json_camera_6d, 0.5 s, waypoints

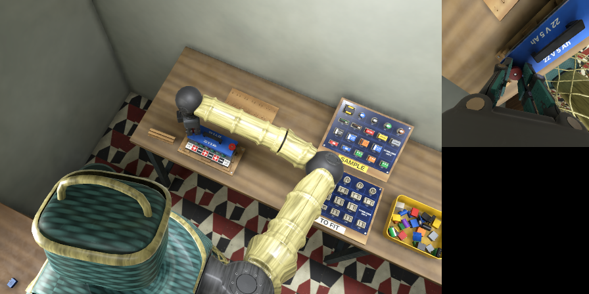R -104 -71 1464, -1 35 94, 11 93 -35, 23. Base. Camera 2269, 1 -35 -94
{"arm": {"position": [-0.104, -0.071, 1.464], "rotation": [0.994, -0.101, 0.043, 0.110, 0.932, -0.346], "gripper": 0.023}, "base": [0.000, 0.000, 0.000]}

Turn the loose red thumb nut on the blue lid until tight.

{"arm": {"position": [-0.104, -0.071, 1.464], "rotation": [1.000, -0.012, 0.011, 0.015, 0.937, -0.349], "gripper": 0.000}, "base": [0.000, 0.000, 0.000]}
